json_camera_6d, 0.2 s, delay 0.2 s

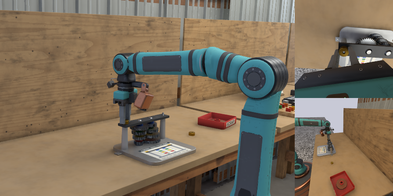R -89 87 1513, -4 98 20, 46 -16 87, 28. Camera 525, 3 -98 -20
{"arm": {"position": [-0.089, 0.087, 1.513], "rotation": [-0.888, -0.123, 0.444, 0.459, -0.161, 0.874], "gripper": 0.028}}

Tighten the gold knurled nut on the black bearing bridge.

{"arm": {"position": [-0.087, 0.088, 1.513], "rotation": [-0.888, -0.122, 0.444, 0.459, -0.161, 0.874], "gripper": 0.043}}
